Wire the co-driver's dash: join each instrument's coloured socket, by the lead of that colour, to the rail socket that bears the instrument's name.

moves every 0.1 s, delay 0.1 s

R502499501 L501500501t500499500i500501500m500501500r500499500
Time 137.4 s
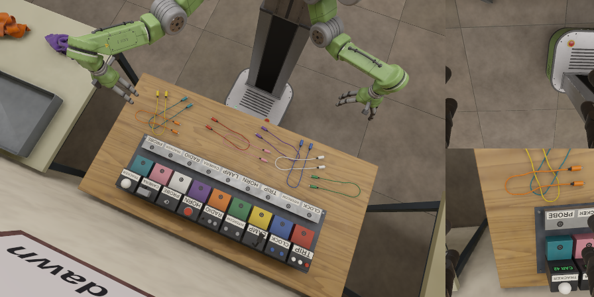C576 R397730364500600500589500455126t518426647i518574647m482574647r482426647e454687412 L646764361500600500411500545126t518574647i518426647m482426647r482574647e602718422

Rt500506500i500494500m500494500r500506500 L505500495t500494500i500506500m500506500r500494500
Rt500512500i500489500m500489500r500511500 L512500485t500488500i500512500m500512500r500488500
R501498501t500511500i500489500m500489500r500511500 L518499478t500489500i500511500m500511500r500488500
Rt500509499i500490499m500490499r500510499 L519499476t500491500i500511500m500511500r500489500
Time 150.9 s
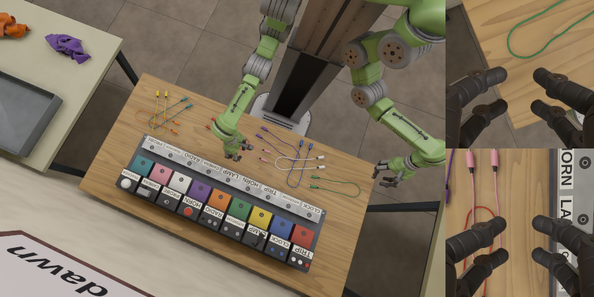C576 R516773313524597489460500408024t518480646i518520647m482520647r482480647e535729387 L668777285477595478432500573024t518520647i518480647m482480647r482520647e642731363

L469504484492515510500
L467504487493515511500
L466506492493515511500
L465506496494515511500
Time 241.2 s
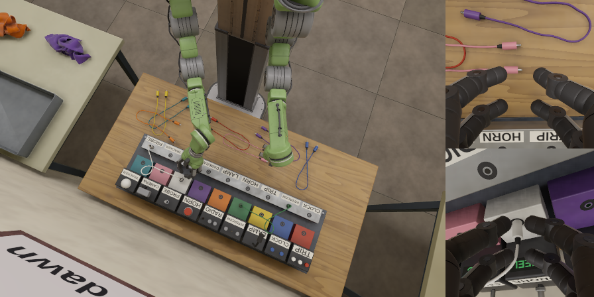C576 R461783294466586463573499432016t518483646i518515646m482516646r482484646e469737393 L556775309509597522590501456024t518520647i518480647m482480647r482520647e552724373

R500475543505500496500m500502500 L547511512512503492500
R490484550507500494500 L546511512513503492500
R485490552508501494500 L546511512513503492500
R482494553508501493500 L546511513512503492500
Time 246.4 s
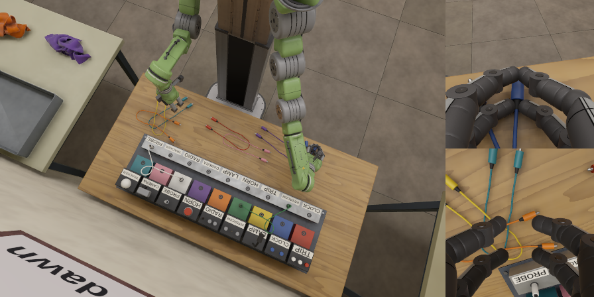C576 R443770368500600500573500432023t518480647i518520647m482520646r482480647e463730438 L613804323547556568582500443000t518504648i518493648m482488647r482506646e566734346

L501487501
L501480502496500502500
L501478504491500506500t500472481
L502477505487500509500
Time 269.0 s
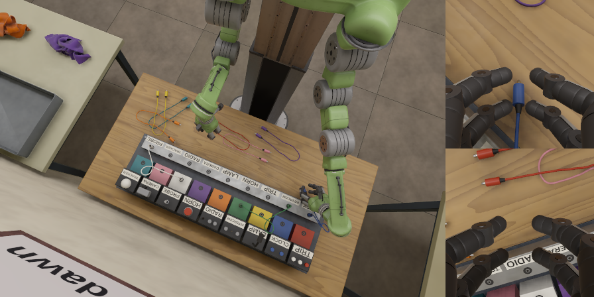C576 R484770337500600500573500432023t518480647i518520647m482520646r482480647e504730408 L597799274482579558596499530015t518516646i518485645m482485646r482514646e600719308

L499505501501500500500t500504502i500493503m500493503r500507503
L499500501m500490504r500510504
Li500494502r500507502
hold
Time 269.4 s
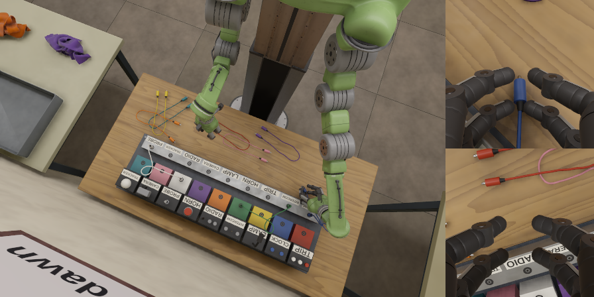C576 R484770337500600500573500432023t518480647i518520647m482520646r482480647e504730408 L597802274482578560595499530014t518515646i518486646m482486646r482514646e600721306

Lr500501500
hold
L500500502500499500500m500501500r500499500
L500500503500496500500
L501500503500495500500
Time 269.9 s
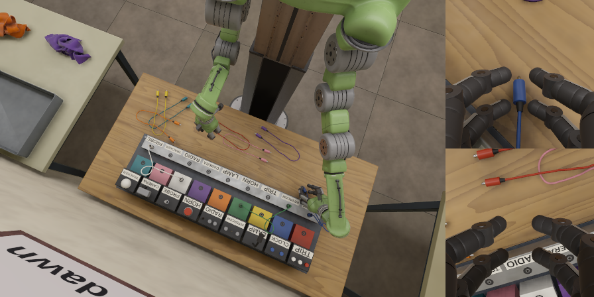C576 R484770337500600500573500432023t518480647i518520647m482520646r482480647e504730408 L597802274481578560595499531016t518516646i518484646m482484646r482516646e600721306

hold
L500499501
Lm500499500
Lt500495500i500504500m500505500r500495500
hold
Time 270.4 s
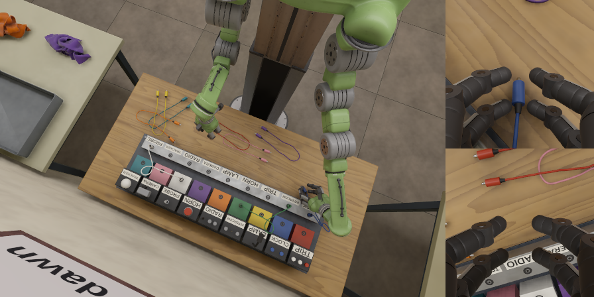C576 R484770337500600500573500432023t518480647i518520647m482520646r482480647e504730408 L597802274479578559594499534016t518516646i518484646m482484646r482516646e601721307

Lt500495500i500505500r500495500
Lt500495500i500505500m500500499r500499500
Lt500495500i500505500m500499500
Lt500495500i500505500m500499500r500501500
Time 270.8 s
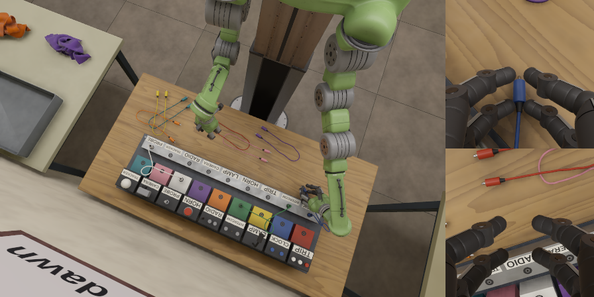C576 R484770337500600500573500432023t518480647i518520647m482520646r482480647e504730408 L597802274479578559594499534005t518510646i518489646m482488647r482512647e601721307

Lt500496500i500505500
Lt500498499i500504499m500504499r500495499
Lt500489494i500516492m500517493r500482492
Lt500494497i500509496m500509497r500490496
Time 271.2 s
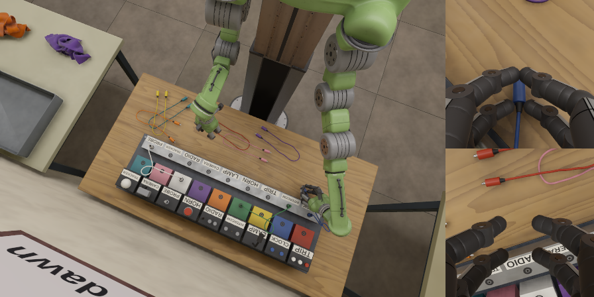C576 R484770337500600500573500432023t518480647i518520647m482520646r482480647e504730408 L597802274479578559594499534000t518506647i518493647m482488646r482512647e601721307

Lt500497499i500504498m500504499r500496499
Lt500494498i500509496m500509497r500491497
Lt500493497i500511495m500510496r500490496
Lt500492496i500512494m500512495r500488495
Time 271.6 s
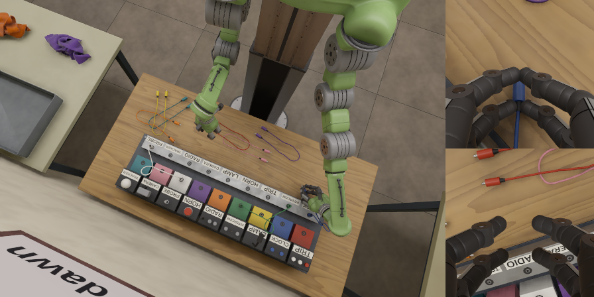C576 R484770337500600500573500432023t518480647i518520647m482520646r482480647e504730408 L597802274479578559594499534000t518505646i518493646m482490646r482509646e601721307

L500495502t500491495i500514493m500513494r500487494
L500488502t500490495i500515492m500514493r500485493
L499482502497500499500t500489495i500516492m500516493r500484493
L498479503491500497500t500489494i500517491m500517492r500483491
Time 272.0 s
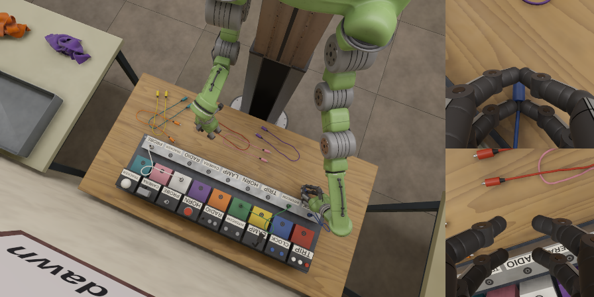C576 R484770337500600500573500432023t518480647i518520647m482520646r482480647e504730408 L597800274479578559594499534000t518505646i518494646m482490646r482508646e601720308

L498478505487500495500t500488494i500518491m500518492r500482491
L498478506484500494500t500487493i500520490m500519490r500481490
Re500499499 L498478506484501494500t500486493i500521489m500521490r500479489e492509543
L498479505485501494500t500485492i500522488m500522489r500478488
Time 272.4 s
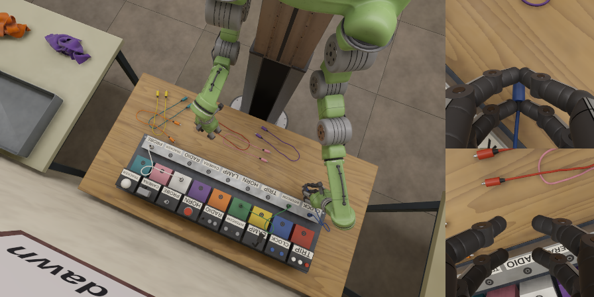C576 R484770337500600500573500432023t518480647i518520647m482520646r482480647e504730408 L597792275484588545594499535000t518504646i518494646m482490646r482508646e598720322

L499484503489500496500i500523487m500523488r500477488
L500492501t500484491i500524486m500524487r500476487
L500498501499500500500t500483491i500525485m500525486r500475486
Lt500482490i500526484m500526485r500474484
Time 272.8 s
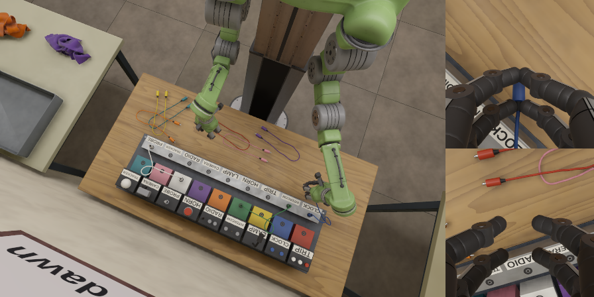C576 R484770337500600500573500432023t518480647i518520647m482520646r482480647e504729408 L596786276490595530594499534000t518504646i518494646m482490646r482508646e596722334

Li500527483m500528484r500473483
Lt500481489i500529482m500529483r500471483
Lt500480488m500530482r500470481
L498492500497501499500t500479488i500530481m500531482r500469481
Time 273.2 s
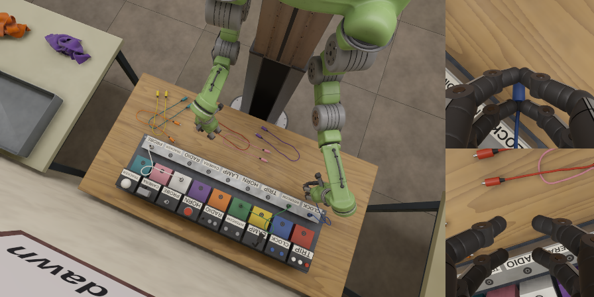C576 R484770336500600500573500432023t518480647i518520647m482520646r482480647e504729408 L596786275490595530594500534000t518504646i518494646m482490646r482508646e596722334

L496481499493504497500t500479487i500531480m500532480r500468480
L494469497489506496500t500478486i500532478m500533479r500467478
L492460496486507496500t500477485i500534477m500534478r500466477
L488457491484507496500i500534476m500535477r500465476
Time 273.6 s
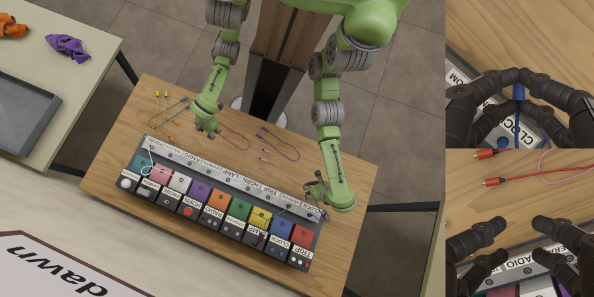C576 R484770336500600500573500432023t518480647i518520647m482520646r482480647e504729408 L595779274494597522595499530000t518504645i518494646m482490646r482508646e595721338

L481460484484508496500t500476484i500535475m500536476r500464475
L475469475485508496500i500536474m500536475
L469481468485508497500
L466493464484507498500t500476484
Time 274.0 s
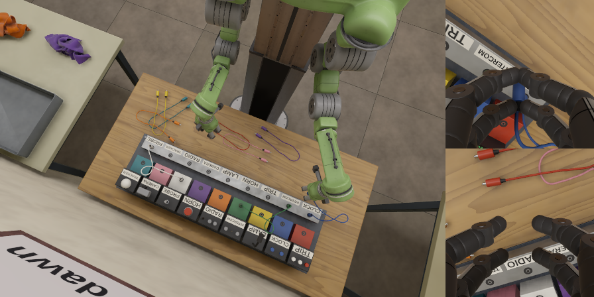C576 R484770337500600500573500432023t518480647i518520647m482520646r482480647e504729408 L588763267501600500598499519000t518503645i518494646m482490646r482508646e592720342

L465502463483507498500
L467511465483508498500
L470519469483508499500
L476528476483508500500
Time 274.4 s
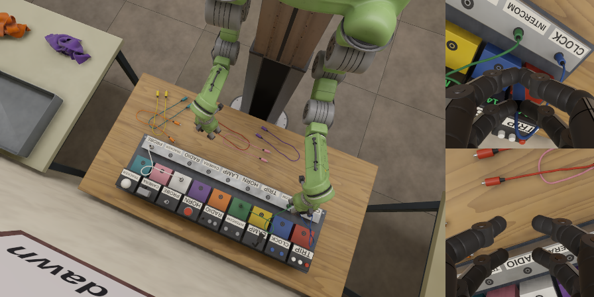C576 R484770336500600500573500432023t518480647i518520647m482520646r482480647e504729408 L574763251503597477600499509000t518503645i518494646m482490646r482508646e588725338

L486536485482508500500
L494537494483507500500
L499534499485506501500
L501527500489505501500
